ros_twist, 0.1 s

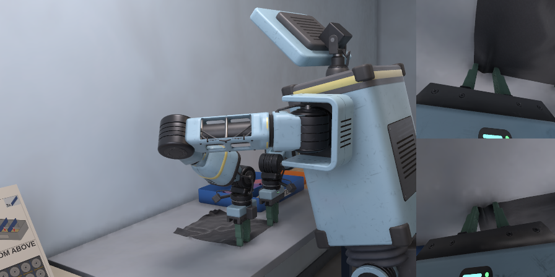R 310 -67 14, 0 0 -100, -8 100 0, 33. L 299 142 14, 0 -1 -100, 5 -100 1, 33. Base. Camera -451 1272 534, 60 -78 -14, -79 -60 -5

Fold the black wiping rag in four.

right_twist: {linear: {x: 0.000, y: 0.025, z: 0.000}, angular: {x: 0.00, y: -0.03, z: 0.00}}
right_gripper: {position: 0.023}
left_twist: {linear: {x: -0.001, y: -0.023, z: 0.000}, angular: {x: 0.00, y: 0.00, z: 0.00}}
left_gripper: {position: 0.023}
cmd_vel: {linear: {x: 0.000, y: 0.000}, angular: {z: 0.00}}
